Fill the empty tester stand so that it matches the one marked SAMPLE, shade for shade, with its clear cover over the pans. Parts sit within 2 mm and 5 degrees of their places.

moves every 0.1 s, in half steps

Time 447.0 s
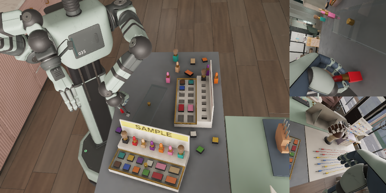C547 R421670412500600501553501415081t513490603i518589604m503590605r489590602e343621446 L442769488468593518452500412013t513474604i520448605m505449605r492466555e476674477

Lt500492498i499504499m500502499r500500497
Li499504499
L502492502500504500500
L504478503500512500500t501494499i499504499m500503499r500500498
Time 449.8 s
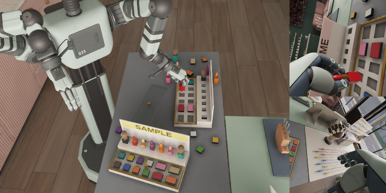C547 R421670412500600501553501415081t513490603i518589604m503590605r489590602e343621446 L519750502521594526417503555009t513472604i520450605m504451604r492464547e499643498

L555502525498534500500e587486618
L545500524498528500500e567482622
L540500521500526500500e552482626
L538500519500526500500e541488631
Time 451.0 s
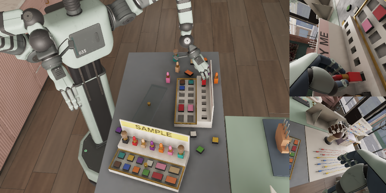C547 R422670413500600501553501415081t513490603i518589604m503590605r489590602e343620446 L547755515531595508462505592009t513472604i520450605m505450605r492464547e521644557

hold
hold
hold
hold
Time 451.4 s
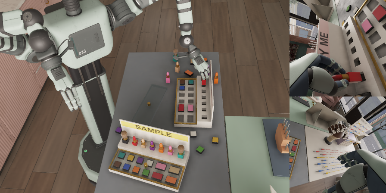C547 R421670413500600501553501415081t513490603i518589604m503590605r489590602e343620446 L546755515531595508462505592009t513472604i520450605m506450605r492464547e521644557

hold
L496498499
L494498499m499505498
hold
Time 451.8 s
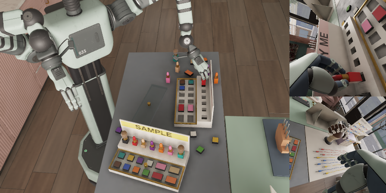C547 R421670413500600501553501415081t513490603i518589604m503590605r489590602e343620446 L546755515531595508462505592009t513472604i520450605m505450605r492464547e521644557

hold
hold
L498502500502502500500
L500504498504502501500
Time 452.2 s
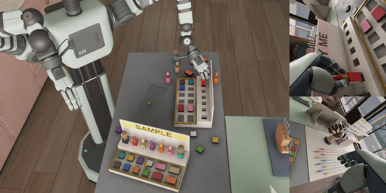C547 R421670413500600501553501415081t513490603i518589604m503590605r489590602e343620446 L546756515530595508463504593009t513472604i520450605m505450605r492464547e521644557

L500506498504502501500
L498506498
L498508500
L498506502500500500500
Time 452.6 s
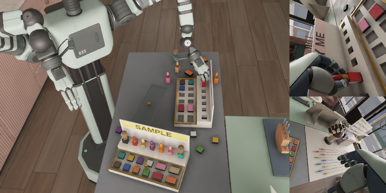C547 R421670413500600501553501415081t513490603i518589604m503590605r489590602e343620446 L546758514530595510463502593009t513472604i520450605m505450605r492464547e522645556

L498506502
L498508502
L498510502
L498510500
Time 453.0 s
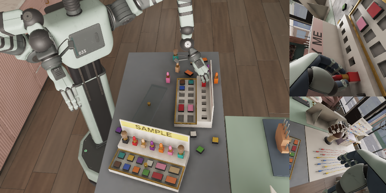C547 R421670413500600501553501415081t513490603i518589604m503590605r489590602e343620446 L546760515530595510463502593009t513472604i520450605m505450605r492464547e523648556

L498510500
L498508502
L498506502
hold
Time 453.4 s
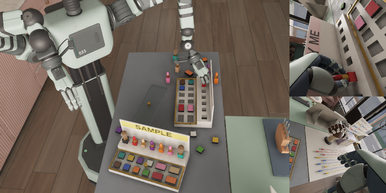C547 R421670413500600501553501415081t513490603i518589604m503590605r489590602e343620446 L546762515530595510463502593009t513472604i520450605m505450605r492464547e524650556

hold
hold
Lt500495499i500503499m500502499
Lt500501500i500499500m500499500
hold
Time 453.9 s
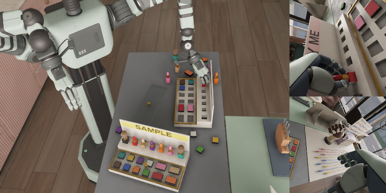C547 R421670413500600501553501415081t513490603i518589604m503590605r489590602e343620446 L546762514530595510463502593012t513474604i520449605m505449605r492464547e524650556

Lm500499500
Lt500501500i500499500m500499500
Lt500501500i500498500m500498500
Lt500504500i500496500m500496500
hold
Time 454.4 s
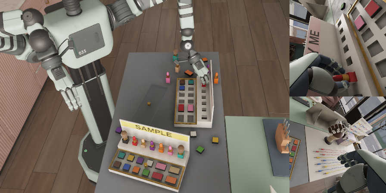C547 R421670413500600501553501415081t513490603i518589604m503590605r489590602e343620446 L546762514530595510463502593015t513475604i520447605m505447605r492464547e524650556

Li500497500m500497500r500501504
hold
L498494502i500499500m500499500r500501504
L497488504r500501504
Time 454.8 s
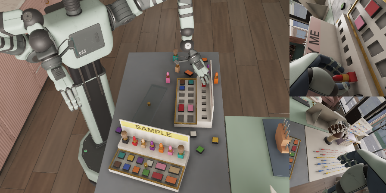C547 R421670413500600501553501415081t513490603i518589604m503590605r489590602e343620446 L546761515530595510463502593021t513478604i520444605m505444605r492465551e524650556

L496476503500498502500r500501504
L495460505499494504500
L491446519497490508500r500501502
L485436534495488509500
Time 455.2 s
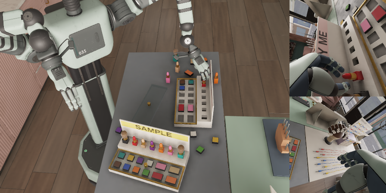C547 R422670413500600501553501415081t513490603i518589604m503590605r489590602e343620446 L546754516526596510459502591021t513478604i520444605m505444605r492466555e520641556

L474444557494486511500e463438491
L463458580494482513500e471452476
L460486590494482513500e491486489
L459516593492482513500e514522518
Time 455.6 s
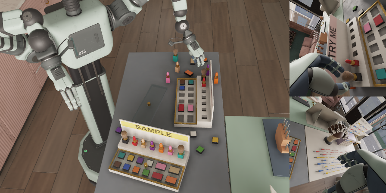C547 R421670413500600501553501415081t513490603i518589604m503590605r489590602e343621446 L538745532516598508448501585021t513478604i520444605m505444605r492466555e514631554

L464544586492482513500e532556532
L472568575492482513500e536576547
L479578554492484513500e529580558
L486576532492486511500
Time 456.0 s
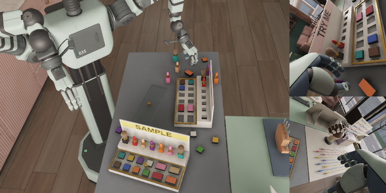C547 R422670413500600501553501415081t513490603i518589604m503590605r489590602e343621446 L532759548504600503437500578021t513478604i520444605m505444605r492466555e521646564

L492562517495488507500
L495548507495490505500
L496528501498494502500
hold
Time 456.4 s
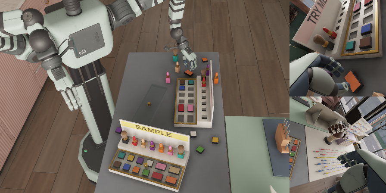C547 R421670413500600501553501415081t513490603i518589604m503590605r489590602e343621446 L531770550500600500432500573021t513478604i520444605m505444605r492466555e522657571

L498500500
L498498500500500500500
Lt500501500i500499500m501499500
L498502502t500504500i500496500m500495500
L498506502t500508500i500492500m500492500
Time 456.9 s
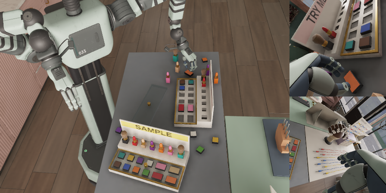C547 R421670413500600501553501415081t513490603i518589604m503590605r489590602e343621446 L531770550500600500431500573023t513479604i520443605m505443605r492466555e522657572

L498508502t500510500i500490500m500490500
L498510502t500512500i500489500m500489500
L498512500i500491500m500491500
L498512500t500506500
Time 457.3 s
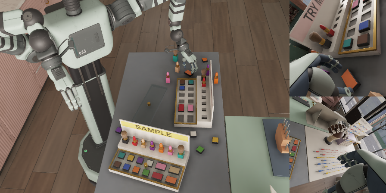C547 R421670413500600501553501415081t513490603i518589604m503590605r489590602e343621446 L531773550500600500431500573047t512491604i520431605m505430605r492466555e522660573

L498512502
L498512502
L498510500
L496510499
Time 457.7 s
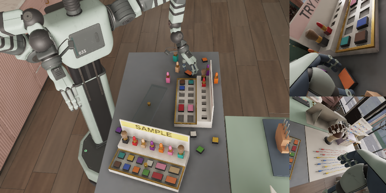C547 R421670413500600501553501415081t513490603i518589604m503590605r489590602e343621446 L531776550500600500432500573052t512493604i520428605m505428605r492466555e522662575

L496510499
L498506502
L498504502
L498502500
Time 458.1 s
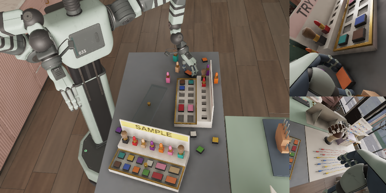C547 R421670413500600501553501415081t513490603i518589604m503590605r489590602e343621446 L531778550500600500432500573052t512493604i520428605m505428605r492466555e522664576

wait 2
Lt500498500
Lt500495500i500504500m500504500
Lt500494500i500505500m500505500
Lt500495500i500505500
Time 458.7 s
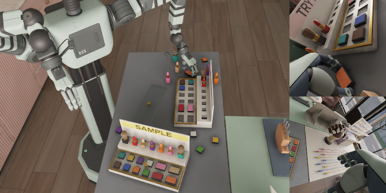C547 R421670413500600501553501415081t513490603i518589604m503590605r489590602e343621446 L531778550500600500431500573044t513489604i520432605m505432605r492466555e522665576

Lt500496500i500505500m500505500
Lt500499500i500501500m500501500
Lt500495500i499502500m500502500r500500499
Lt501490499i499504500m500503500r500500497
Lt501488498m500504499
L498490500500502500500t501488498i500507499m500506499
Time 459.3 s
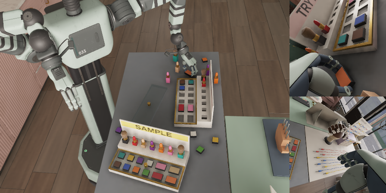C547 R421670413500600501553501415081t513490603i518589604m503590605r489590602e343621446 L531778550500600500431500573040t513486604i520433606m505433605r492466553e522664576

L498476500500506500500m500507499r500500498
L495462491500510500500i500508499r500500498
L491452475500514500500i499507499r500500498
L486452450500520500500r500500498
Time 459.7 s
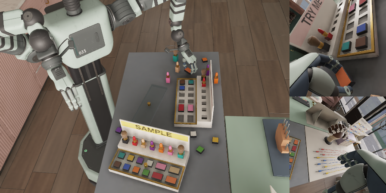C547 R422670413500600501553501415081t513490603i518589604m503590605r489590602e343621446 L531771547500600500437500578039t513486604i520434605m505434605r492466551e523657571

L483458427500524500500e496454467
L480466411500526500500r500500498
L477474402500528500500
L477482398500530500500
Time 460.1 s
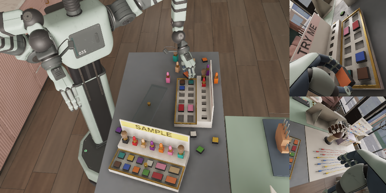C547 R421670413500600501553501415081t513490603i518589604m503590605r489590602e343621446 L527763528500600500454500589039t513486604i520434605m505434605r492466549e522649563

L477488398500528500500t500488498r500499499
L477492398500528500500
L477494396500528500500
L477498396498528500500
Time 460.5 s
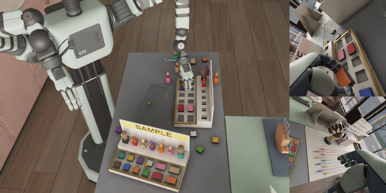C547 R421670413500600501553501415081t513490603i518589604m503590605r489590602e343621446 L522762505500600501474499597039t512486604i520434605m505434605r492465548e523649553

L477502396498528500500r500499499
L479506398500528500500
L477510398500528500500
L478514408498526500500
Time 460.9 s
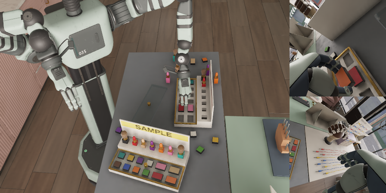C547 R421670413500600501553501415081t513490603i518589604m503590605r489590602e343621446 L517763482501600501496499600039t512486604i520434605m505434605r492464547e523652535

L482518423498522502500
L485522444500518502500
L489524464500514500500
L494518481498508500500
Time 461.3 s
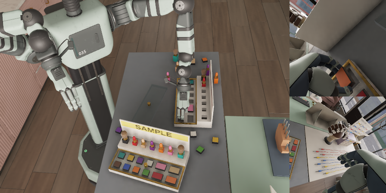C547 R421670413500600501553501415081t513490603i518589604m503590605r489590602e343621446 L514769469500600501510499599039t512486604i520434605m505434605r492464547e521657522

L499508494
hold
hold
hold
hold
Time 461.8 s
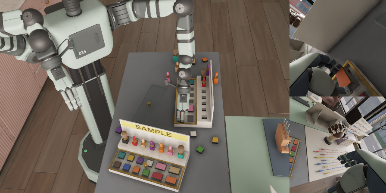C547 R421670413500600501553501415081t513490603i518589604m503590605r489590602e343621446 L514770468500600500511500599039t512486604i520434605m505434605r492464547e521659521

hold
L500498502
hold
L500498502
L500498502
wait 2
L497504504498502498500
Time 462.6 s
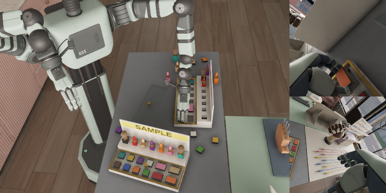C547 R421670413500600501553501415081t513490603i518589604m503590605r489590602e343621446 L515770468500600500511500599039t512486604i520434605m505434605r492464547e521659522

L496508503496502497500
L497510504
L498508502
L498506502
